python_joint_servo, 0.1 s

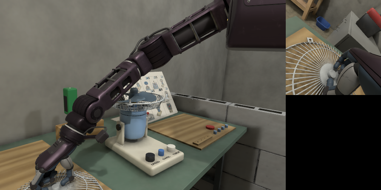R joints 61 -4 -116 58 68 -20 10, 444 173 50, 0 0 -100, 36 93 -1, 15, tips 14 20 90, 14 59 91, 5 37 63, -9 34 56, -18 33 50. Torso joints 787. Base. Camera 92 446 363, 43 -88 -20, -89 -45 4
arm.servo_j([1.068, -0.064, -2.020, 1.012, 1.181, -0.347, 0.170])
arm.gripper.move(0.015)
arm.move_thumb(0.014, 0.020, 0.090)
arm.move_index(0.014, 0.059, 0.091)
arm.move_middle(0.005, 0.037, 0.063)
arm.move_ring(-0.009, 0.034, 0.056)
arm.move_little(-0.018, 0.033, 0.050)
torso.move(0.787)
base.move(0.000, 0.000, 0.000)

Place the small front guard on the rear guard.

arm.servo_j([1.066, -0.069, -2.021, 1.003, 1.193, -0.344, 0.158])
arm.move_middle(0.005, 0.036, 0.062)
arm.move_ring(-0.009, 0.034, 0.055)
arm.move_little(-0.017, 0.033, 0.051)
